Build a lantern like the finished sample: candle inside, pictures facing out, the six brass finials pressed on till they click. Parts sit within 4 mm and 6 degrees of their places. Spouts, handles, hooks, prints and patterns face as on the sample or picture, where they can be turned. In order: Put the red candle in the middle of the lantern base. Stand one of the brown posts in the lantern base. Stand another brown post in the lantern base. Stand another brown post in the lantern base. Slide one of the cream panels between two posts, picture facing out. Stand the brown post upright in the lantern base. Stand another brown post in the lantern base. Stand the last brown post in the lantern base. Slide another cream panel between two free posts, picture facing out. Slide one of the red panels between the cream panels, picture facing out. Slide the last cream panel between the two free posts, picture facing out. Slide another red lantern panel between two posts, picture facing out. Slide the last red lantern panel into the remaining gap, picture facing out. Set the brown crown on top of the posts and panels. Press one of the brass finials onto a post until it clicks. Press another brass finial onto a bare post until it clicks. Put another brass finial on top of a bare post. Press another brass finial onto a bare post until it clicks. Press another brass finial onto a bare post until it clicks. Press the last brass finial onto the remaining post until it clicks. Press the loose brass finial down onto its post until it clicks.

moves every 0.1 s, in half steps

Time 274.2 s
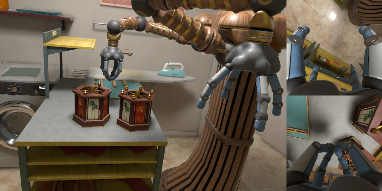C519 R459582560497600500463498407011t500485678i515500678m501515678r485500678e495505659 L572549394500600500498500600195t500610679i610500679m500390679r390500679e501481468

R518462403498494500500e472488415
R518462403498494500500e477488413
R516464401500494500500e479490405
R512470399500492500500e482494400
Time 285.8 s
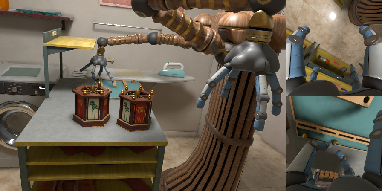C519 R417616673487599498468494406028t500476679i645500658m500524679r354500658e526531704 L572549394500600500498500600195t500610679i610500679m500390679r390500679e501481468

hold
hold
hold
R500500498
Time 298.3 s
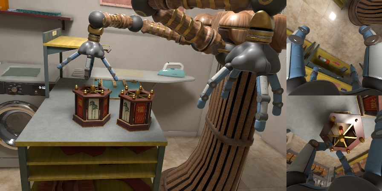C519 R437573526486599496508497400027t500477679i645500658m500523679r355500659e488504625 L572549394500600500498500600195t500610679i610500679m500390679r390500679e501481468

R550504598502490498500e512498598
R534510604502490498500e516504596
R521514607502490498500e521508595
R513516608502490498500e525508591
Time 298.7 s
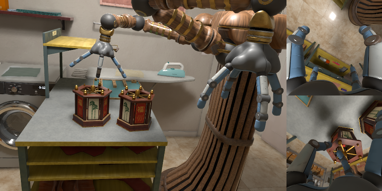C519 R445575548485599496516499401027t500477679i645500658m500524679r354500658e492504649 L572549394500600500498500600195t500610679i610500679m500390679r390500679e501481468

R509518609502490498500e529512589
R507518609502492498500e533514588
R505518609502492500500e537514586
R505518609502492500500e540514580
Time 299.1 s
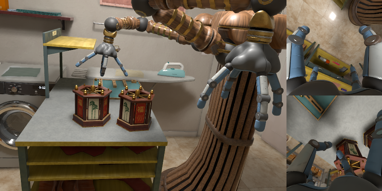C519 R446579572485599496523500403027t500477679i645500658m500524679r354500658e500506670 L572549394500600500498500600195t500610679i610500679m500390679r390500679e501481468

R505518607502492500500e544514579
R505518607502492500500e548514577
R505518607502492500500e551516574
R505518607502492502500e553512568
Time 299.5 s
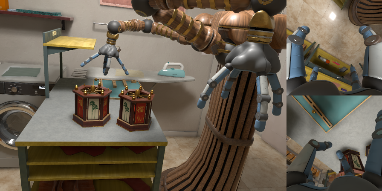C519 R446583593485599496528501404027t500477679i645500658m500524679r354500658e511508688 L572549394500600500498500600195t500610679i610500679m500390679r390500679e501481468

R505518607502492502500e554516564
R505516607502492500500e554518560
R505518605502492500500e555514554
R505518605502492502500e557512550
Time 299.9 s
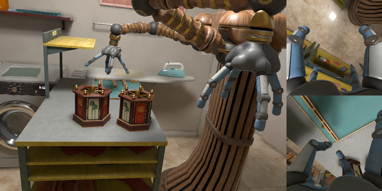C519 R447588620484599496536502407027t500477679i645500658m500524679r354500658e525511703 L572549394500600500498500600195t500610679i610500679m500390679r390500679e501481468

R505516605502492502500e559512548
R505516607504492502500e556512542
R505518607504492502500e554514538
R505518605502492500500e555518536
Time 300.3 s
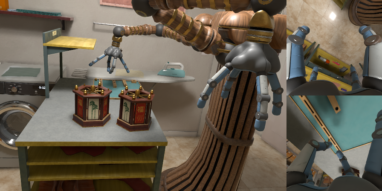C519 R447592644483598497542504409027t500477679i645500658m500524679r354500658e539514714 L572549394500600500498500600195t500610679i610500679m500390679r390500679e501481468

R505518605502492500500e553514532
R505518605502492502500e550516527
R505516605504492502500e544518523
R499518604504492502500e538514518
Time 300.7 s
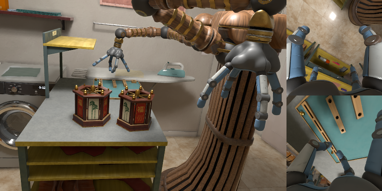C519 R448596668483598497548505413027t500477679i645500658m500524679r354500658e552518721 L572548394500600500498500600195t500610679i610500679m500390679r390500679e501481468

R492520602502492502500e529516513
R478522598502490502500e510522505
R462526593504490502500e488524495
R444532577504490502500e461524484
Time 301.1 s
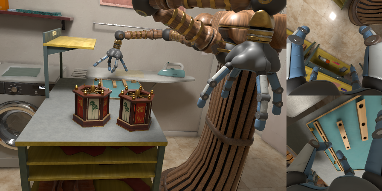C519 R443602691482598496555507417027t500477679i646500658m500524679r354500658e555522722 L573548394500600500498500600195t500610679i610500679m500390679r390500679e501481468

R427532563504490502500
R415532546506490503500
R407530529506490503500
R410526513504492502500e411522445
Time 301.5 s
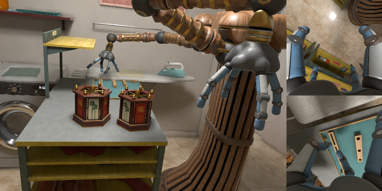C519 R424610702482598496562508422027t500477679i646500658m500524679r354500658e541529715 L572548395500600500498500600195t500610679i610500679m500390679r390500679e501481468

R421524504504494502500e419516444
R448520499
R474520495
R492512497502500502500
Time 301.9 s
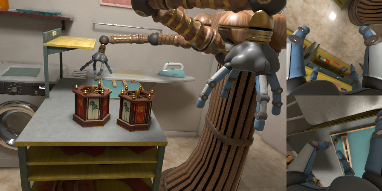C519 R412615703482598496564509424027t500477679i646500658m500524679r354500658e529532706 L572549394500600500498500600195t500610679i610500679m500390679r390500679e501481468

hold
hold
hold
hold
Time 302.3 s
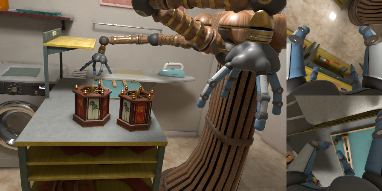C519 R411616703481598497564510424027t500477679i646500658m500524679r354500658e529533706 L572548394500600500498500600195t500610679i610500679m500390679r390500679e501481468

hold
R500496496
R501496494
hold
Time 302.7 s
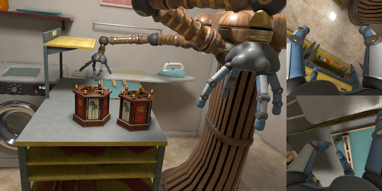C519 R411616702481598497564510424027t500477679i646500658m500524679r354500658e528532706 L572548394500600500498500600195t500610679i610500679m500390679r390500679e501481468

hold
hold
R502508498
R504520498
R504532498
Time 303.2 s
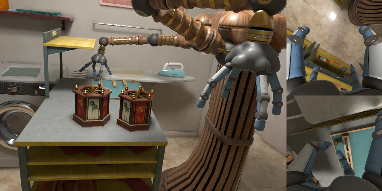C519 R411618702481598497564510424027t500477679i646500658m500524679r354500658e528534705 L572548394500600500498500600195t500610679i610500679m500390679r390500679e501481468

R502538498
R502534498
R502524498e493508491
Re493500493
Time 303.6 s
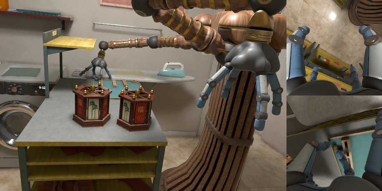C519 R411626702481598497564510424027t500477679i646500658m500524679r354500658e528538704 L572548394500600500498500600195t500610679i610500679m500390679r390500679e501481468

R502498500
hold
R502498498
Rt500503500m500497500
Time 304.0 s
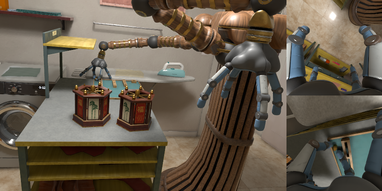C519 R411626702481598497564510424027t500477679i646500658m500524679r354500658e528538704 L572548394500600500498500600195t500610679i610500679m500390679r390500679e501481468

Rt500509500m500491500
Rt500502499m500497499
Rt500505497i497500503m500492496r503500503
Rt500504500i501500500m500496500r499500500
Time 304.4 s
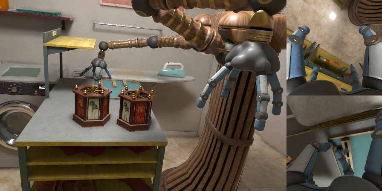C519 R411626702481598497564510424014t500483677i645500659m500516677r355500659e528538704 L572548394500600500498500600195t500610679i610500679m500390679r390500679e501481468

Rt500503501m500497501
Rt500498501m500502501r499500499
Rt500500497i499500501m500496496r502500501
Rt500504496i494500505m500492494r505500505
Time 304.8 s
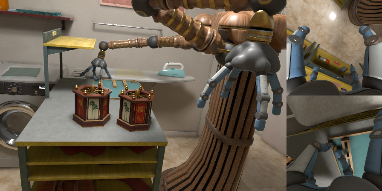C519 R411626702481598497564510424013t500483678i645500659m500515677r358500661e528538704 L572549394500600500498500600195t500610679i610500679m500390679r390500679e501481468

Ri490500508m500493495r508500507
Rm500494497r508500506
Ri492500506r508500506
Ri492500506r508500505
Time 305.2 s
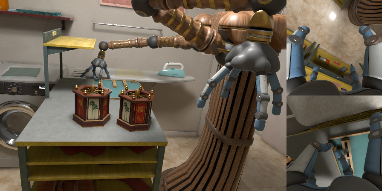C519 R411626702481598497564510424011t500484677i634500667m500514677r367500668e528538704 L572548394500600500498500600195t500610679i610500679m500390679r390500679e501481468

Ri492500505r507500505
Ri492500505r506500504
R502496498r506500503
R502482498i494500503r501500501
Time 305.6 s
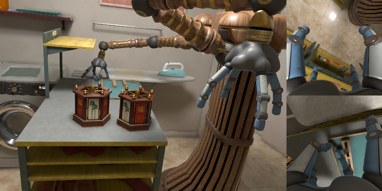C519 R411626702481598497564510424011t500484677i626500672m500514677r375500673e528538704 L572548394500600500498500600195t500610679i610500679m500390679r390500679e501481468

R502466496t500504498r501500501
R507444487502498500500i495500502r502500501
R513430471502494500500i495500502r498500499
R522438442500488500500i495500502e505468509
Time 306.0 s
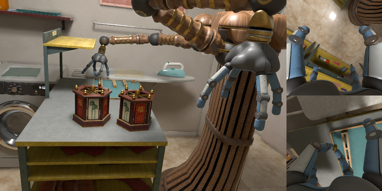C519 R413614698481598497567511426011t500484677i619500675m500514677r374500673e530532707 L572548394500600500498500600195t500610679i610500679m500390679r390500679e501481468

R531458417500484498500i495500502r499500499e505474507
R534470405500482498500r500500499e504482504
R536474399498480496500e498486500
R536472399498480496500r504500502e496482498
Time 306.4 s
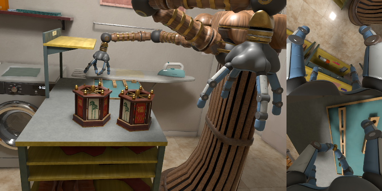C519 R420607677483598495577510437011t500484677i616500677m500514677r374500672e532526709 L572548394500600500498500600195t500610679i610500679m500390679r390500679e501481468

R536476399500480498500r507500504e489486493
R536474399500480498500e487488491
R536472399498480498500e483486488
R536476399498480498500e481492486
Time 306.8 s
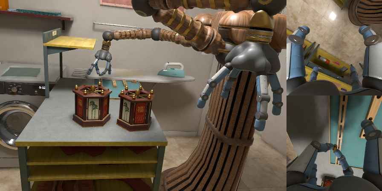C519 R428601654484599493585510449011t500484677i615500677m500514677r380500676e532522709 L572549394500600500498500600195t500610679i610500679m500390679r390500679e501481468

R536474399498480498500e476490481
R536474399498482496500e474488479
R536474399498482498500e472488477
R536474399498480498500e470488475
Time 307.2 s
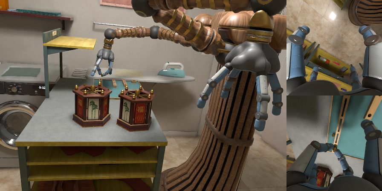C519 R435597634486599491591509460011t500484677i615500677m500514677r380500676e527519705 L572549394500600500498500600195t500610679i610500679m500390679r390500679e501481468

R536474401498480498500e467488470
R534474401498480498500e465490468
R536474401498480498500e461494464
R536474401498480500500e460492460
